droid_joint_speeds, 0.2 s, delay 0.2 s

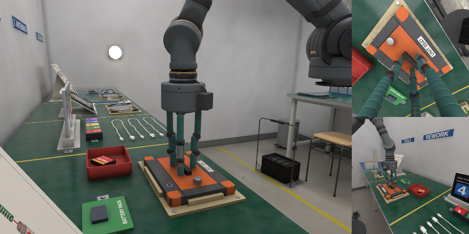R joints 0 -8 34 122 -8 28 -126, 534 38 42, 0 0 -100, -80 -60 0, 42. Torso joints 742. Base. Camera 398 581 286, 26 -94 -22, -96 -27 0

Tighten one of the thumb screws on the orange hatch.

[-0.03, -0.26, -0.29, 0.26, -0.01, 0.04, -0.57, 0.75, 0.000, 0.000, 0.000, 0.00]
